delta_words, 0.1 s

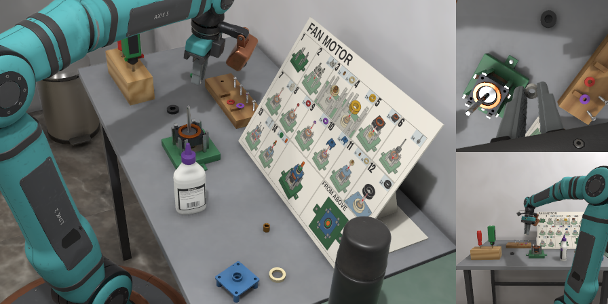R -68 732 1201, -16 98 7, 36 -1 93, 14. Camera 889, 0 62 78, 100 0 0

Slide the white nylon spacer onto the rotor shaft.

R left 7 up 22 near 57 tipnear 1 close 7
